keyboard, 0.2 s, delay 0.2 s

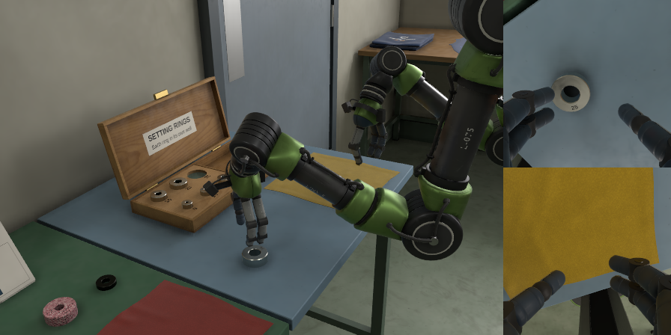R 268 542 1182, 0 100 0, 75 0 66, 44, tips 0 -31 145, 12 30 147, -12 31 147. L -39 556 882, -1 100 1, -37 -1 93, 64, tips 0 41 145, 12 -41 146, -12 -41 146. Base. Camera 625, -2 43 90, 100 6 0

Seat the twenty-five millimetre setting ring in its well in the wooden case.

R> x1 L> a1 f2
